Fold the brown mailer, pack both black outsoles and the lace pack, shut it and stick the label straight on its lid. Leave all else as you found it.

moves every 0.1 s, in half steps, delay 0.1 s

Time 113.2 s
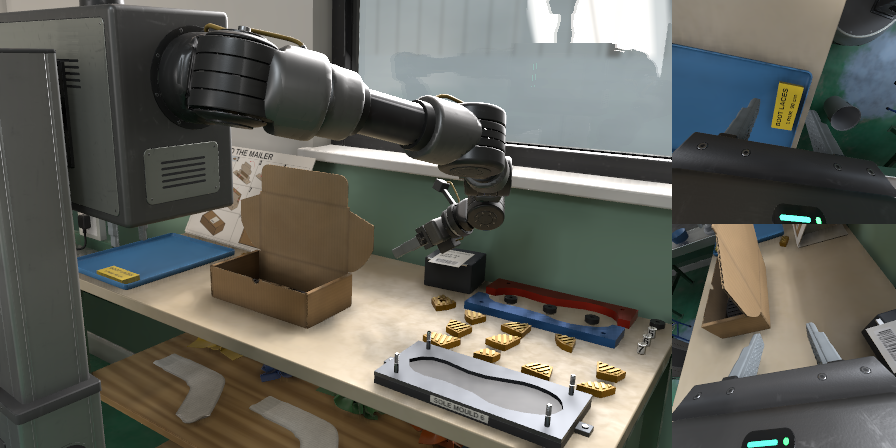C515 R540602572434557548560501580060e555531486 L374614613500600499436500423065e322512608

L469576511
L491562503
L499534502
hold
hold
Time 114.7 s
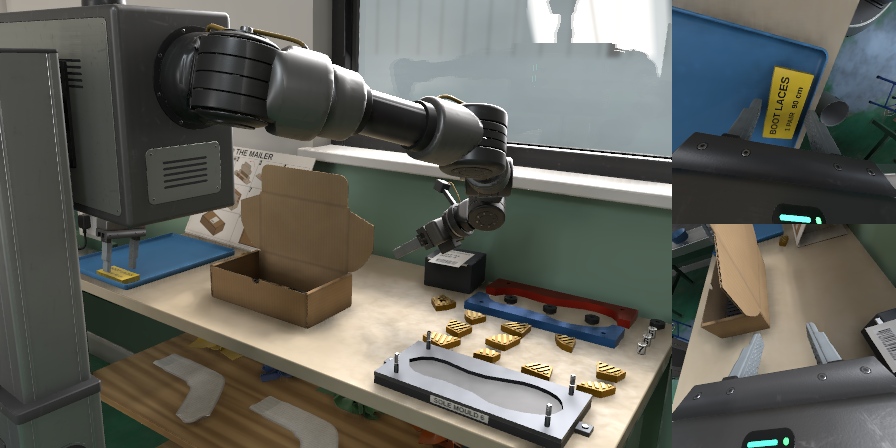C515 R541602572434557548560501580060e555531486 L369632615491599488439485422061e333519614

L500514500
L502510501
hold
hold
L500500500500500500474
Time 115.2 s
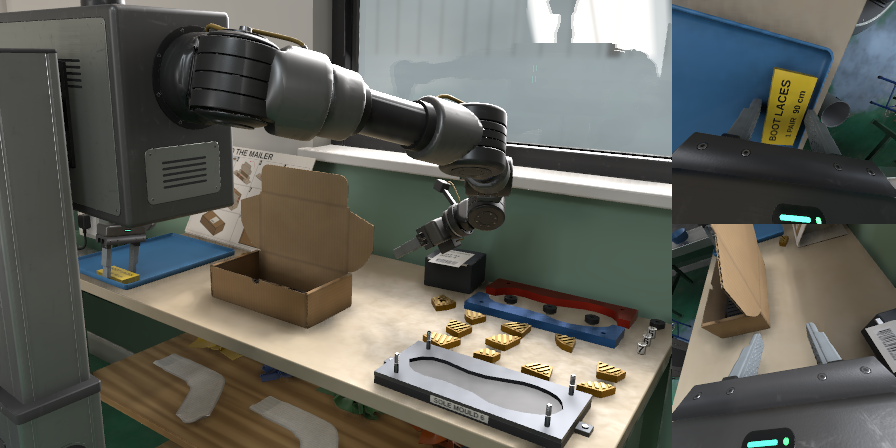C515 R541602572434557548560501580060e555531486 L369634615491599488439485422061e334520614

hold
L500500500
hold
hold
hold
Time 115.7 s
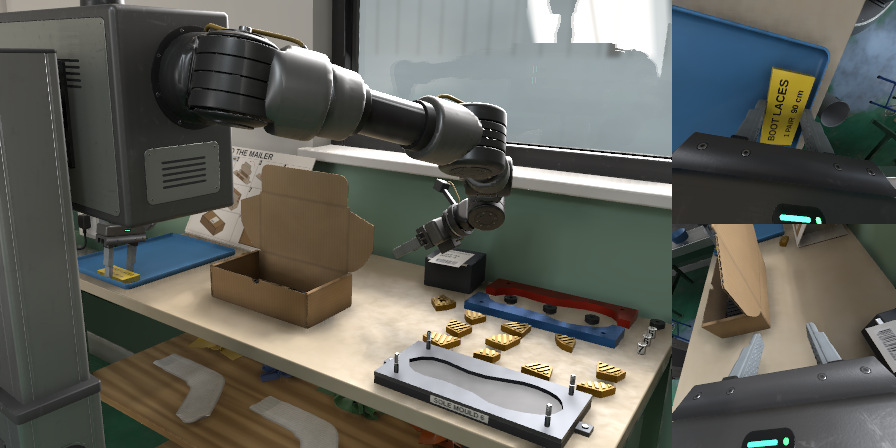C515 R540602572434557548560501580060e555531486 L369634615491599488439485422049e334520614

L504460499
L511420497
L523394494
L537396488502500501500
L563412486503500499500
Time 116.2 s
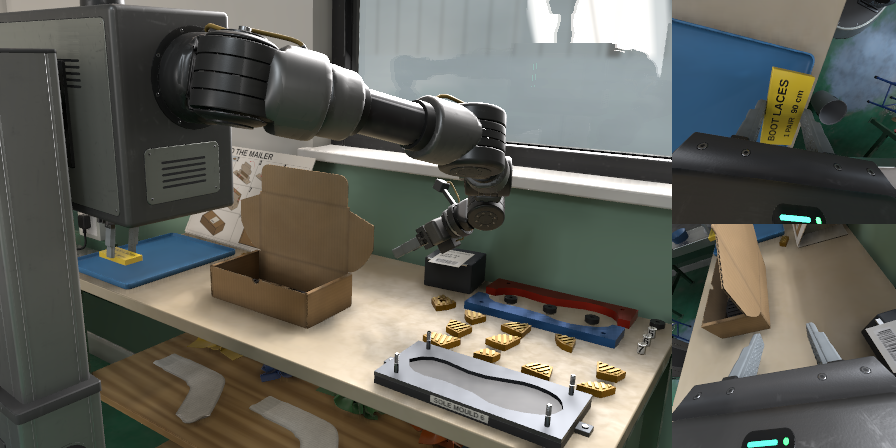C515 R540602572434557548560501580060e555531486 L373616614492599490439487422049e330513612

L585434482
L603462480501500498500
L610486477503500499500e599494537
Re497498501 L615498475503498497500e609498534
L617500475503498497500e611498528
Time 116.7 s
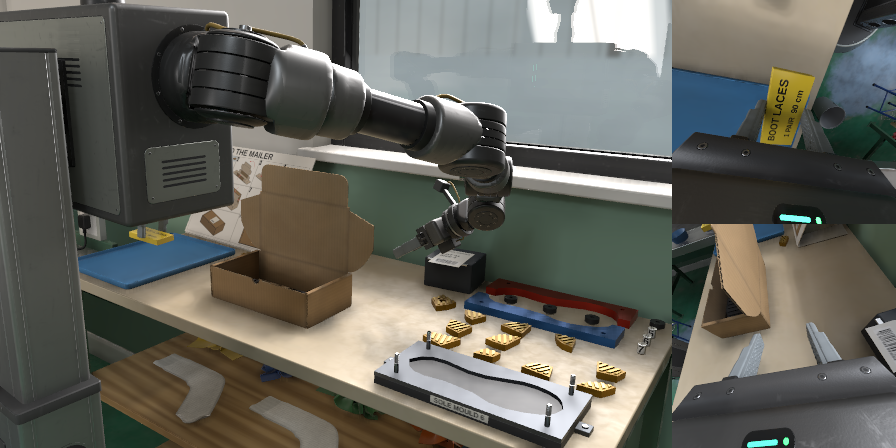C515 R541602572434557548560501580060e555531486 L399607609494599492439490421049e350510620

L613500474503500497500
L613498474506500495500
L613498468
L610500463503500497500
L606500455503500497500
